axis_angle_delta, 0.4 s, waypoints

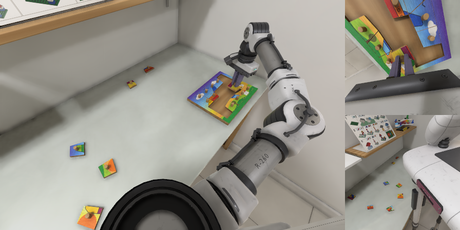R 747 -406 53, 0 0 -100, 93 36 0, 11. Base. Camera 245 -14 507, 62 -11 -77, -18 -98 0

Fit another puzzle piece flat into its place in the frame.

position: 0.0 0.2 -0.8; rotation: 0.05 -0.64 -0.77 0.5; gripper: 0.0
base: -0.1 0.0 0.0
